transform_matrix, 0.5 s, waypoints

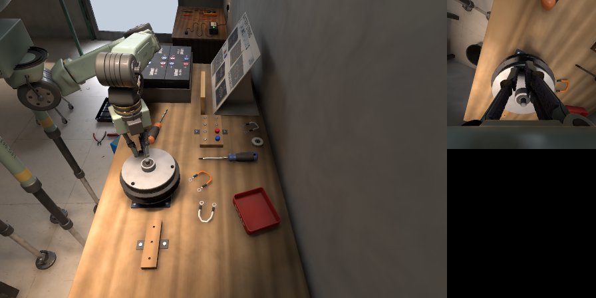R 537 -269 118, 0 0 -100, 94 33 0, 14. Camera 649 -766 636, 18 66 -73, 98 -19 7
matrix: -0.334 0.943 -0.001 0.537 0.943 0.334 0.003 -0.269 0.003 0.000 -1.000 0.118; gripper: 0.014

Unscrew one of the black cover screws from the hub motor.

matrix: -0.999 0.049 -0.004 0.542 0.049 0.999 0.001 -0.263 0.004 0.001 -1.000 0.118; gripper: 0.006
